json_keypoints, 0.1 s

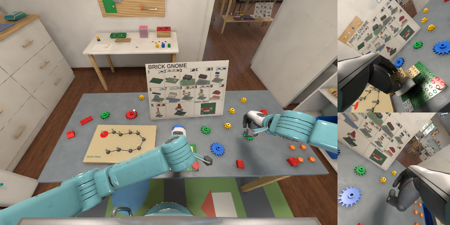R 429 -321 143, 0 0 -100, 99 -15 0, 3, tips 18 34 106, 18 60 107, 6 44 74. L 370 -40 118, 0 0 -100, -100 3 0, 26, tips 15 -25 124, 23 -66 125, 6 -67 125. Base. Head 0 52. Camera 139 0 630, 62 0 -78, 0 -100 0
{"right": {"points": [429.4, -320.9, 262.9, 417.9, -319.1, 142.9, 440.4, -322.5, 142.9], "thumb": [17.7, 34.0, 106.2], "index": [18.5, 59.8, 107.4], "middle": [5.8, 43.8, 74.3]}, "left": {"points": [369.9, -40.5, 237.7, 346.7, -39.8, 117.7, 392.9, -41.0, 117.7], "thumb": [14.5, -25.3, 124.2], "index": [23.5, -66.3, 124.9], "middle": [6.4, -66.8, 124.9]}, "base": [0.0, 0.0, 0.000], "head": [0.000, 0.901]}

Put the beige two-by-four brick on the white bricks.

{"right": {"points": [429.7, -321.0, 262.9, 418.4, -319.2, 142.9, 440.5, -322.6, 142.8], "thumb": [17.8, 34.1, 106.2], "index": [18.4, 59.6, 107.4], "middle": [5.7, 43.9, 74.6]}, "left": {"points": [370.0, -40.1, 240.8, 354.1, -39.5, 120.9, 385.5, -40.0, 120.8], "thumb": [15.5, -43.4, 119.3], "index": [22.5, -58.3, 123.4], "middle": [5.7, -58.4, 122.3]}, "base": [0.2, 0.0, 0.000]}
